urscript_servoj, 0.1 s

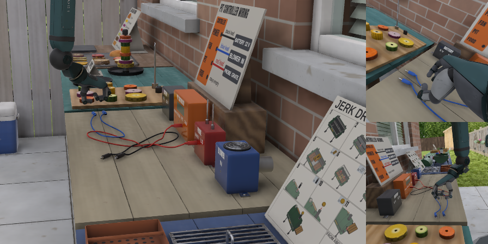R joints -7 62 123 -51 28, 527 88 57, 16 31 -94, 96 -26 8, 12, tips 18 28 107, 17 67 108, 6 43 74. Torso joints 788. Base. Camera -381 -1611 514, 59 77 -26, 80 -61 1
servoj([-0.1236, 1.0907, 2.1413, -0.8856, 0.4932])
rq_move(223)
set_thumb([0.018, 0.028, 0.107])
set_index([0.017, 0.067, 0.108])
set_middle([0.006, 0.043, 0.074])
set_torso([0.788])
set_base([0.000, 0.000, 0.0000])

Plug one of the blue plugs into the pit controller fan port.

servoj([-0.1426, 1.1185, 2.1329, -0.9183, 0.5581])
set_thumb([0.018, 0.027, 0.106])
set_index([0.018, 0.067, 0.108])
set_middle([0.006, 0.043, 0.073])
